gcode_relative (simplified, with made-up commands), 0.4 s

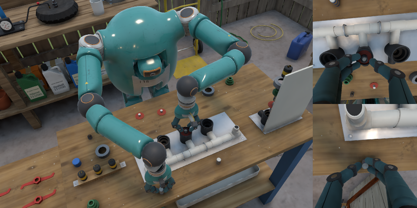R 654 -170 883, 1 0 -100, 0 100 0, 9, tips 0 -16 146, 12 8 147, -12 13 146. L 487 12 938, -3 -1 -100, -12 -99 1, 20, tips 0 19 146, 12 -18 146, -12 -18 147. Base. Camera 1012 -249 1725, -65 19 -73, 37 93 -9

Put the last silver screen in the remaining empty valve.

T1 G91 G1 X-17.3 Y8.6 Z56.2 A0.0 B0.0 C0.0 S0.0
T1 M100 (thumb) 0.0 6.5 -1.9
T1 M100 (index) 0.0 -0.8 -1.0
T1 M100 (middle) 0.0 -4.6 -1.5
T2 G91 G1 X53.1 Y18.3 Z14.7 A0.0 B0.0 C0.0 S23.8
T2 M100 (index) 0.0 1.2 1.2
T2 M100 (middle) 0.0 1.1 0.2
